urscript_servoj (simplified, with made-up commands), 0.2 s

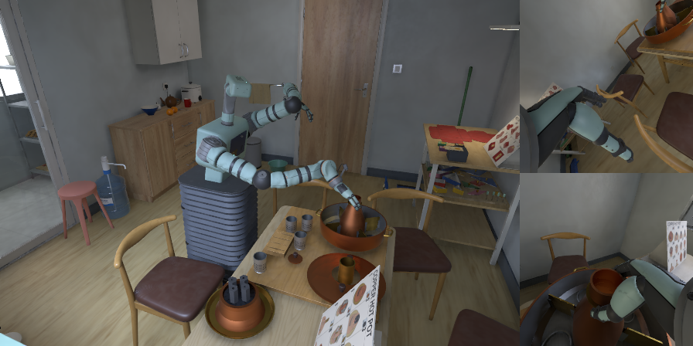R joints 77 25 -39 54 42 -85 131, 771 -154 938, 48 31 -82, 54 -84 -1, 47, tips 9 11 104, 18 68 105, 4 73 105. L joints 126 16 88 123 35 144 8, 350 447 1127, 0 0 -100, -100 9 0, 81, tips 13 10 103, 18 -89 104, 3 -90 105. Torso joints 206. Base. Camera 876 -1447 1658, -36 83 -42, 92 39 -1
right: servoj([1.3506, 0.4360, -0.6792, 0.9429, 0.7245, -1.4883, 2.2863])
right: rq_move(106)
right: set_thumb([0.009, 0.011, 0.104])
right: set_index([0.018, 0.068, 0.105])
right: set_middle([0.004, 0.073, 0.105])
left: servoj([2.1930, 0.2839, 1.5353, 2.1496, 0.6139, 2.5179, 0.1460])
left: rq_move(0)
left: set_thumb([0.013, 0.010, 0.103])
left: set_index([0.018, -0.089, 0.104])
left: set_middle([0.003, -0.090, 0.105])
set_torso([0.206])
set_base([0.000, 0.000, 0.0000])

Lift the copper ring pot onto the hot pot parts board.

right: servoj([1.3486, 0.4385, -0.6791, 0.9516, 0.7239, -1.4953, 2.2882])
right: rq_move(112)
right: set_thumb([0.008, 0.010, 0.104])
right: set_index([0.019, 0.069, 0.105])
right: set_middle([0.003, 0.073, 0.105])
left: servoj([2.1919, 0.2842, 1.5362, 2.1500, 0.6147, 2.5178, 0.1453])
set_base([0.000, 0.000, 0.0001])
